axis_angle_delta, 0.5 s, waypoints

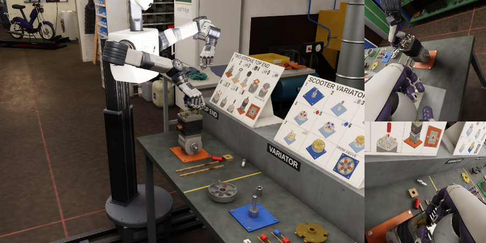R 496 -231 215, -1 -1 -100, 99 -10 -1, 11, tips 17 28 106, 18 66 108, 7 43 73, -10 41 62, -21 38 57. L 396 152 322, -1 0 -100, -7 100 0, 15, tips 17 -26 106, 17 -68 107, 7 -43 74, -10 -40 66, -22 -40 59. Base. Camera 1137 -1717 787, -40 84 -36, 91 43 -1

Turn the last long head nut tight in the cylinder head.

right position: 0.1 0.0 0.0; rotation: 0.02 -0.01 1.00 45.2; gripper: 1.1; thumb: 0.0 0.0 0.0; index: 0.0 0.0 0.0; middle: 0.0 0.0 0.1; ring: 0.0 0.0 0.4; little: 0.0 0.0 0.3
left position: 0.0 0.1 0.0; rotation: 0.38 0.13 0.92 0.7; gripper: 1.5; thumb: 0.0 0.0 0.0; index: 0.0 0.0 0.0; middle: 0.0 0.0 0.0; ring: 0.0 0.0 0.0; little: 0.0 0.0 0.0
base: 0.0 0.0 0.0
